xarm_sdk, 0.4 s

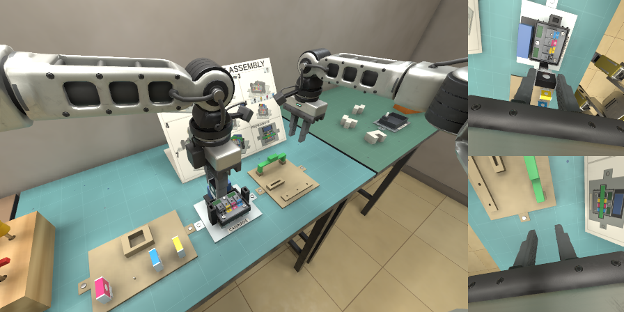R 546 -366 101, -1 0 -100, 96 27 -1, 30. L 394 -74 135, -1 0 -100, -96 -27 1, 33. Base. Camera 121 -26 447, 73 -23 -65, -30 -95 0
right.set_servo_cartesian([545.9, -366.3, 100.9, -179.6, 0.0, 105.6])
right.set_gripper_position(229)
left.set_servo_cartesian([394.0, -73.7, 135.2, 179.6, 0.4, -74.5])
left.set_gripper_position(253)
base.move(0.0, 0.0, 0.0)

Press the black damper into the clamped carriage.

right.set_servo_cartesian([545.9, -366.0, 101.0, -179.6, -0.1, 105.6])
left.set_servo_cartesian([399.2, -83.7, 125.2, 179.8, 0.0, -74.4])
left.set_gripper_position(2)
base.move(0.0, -0.1, 0.0)
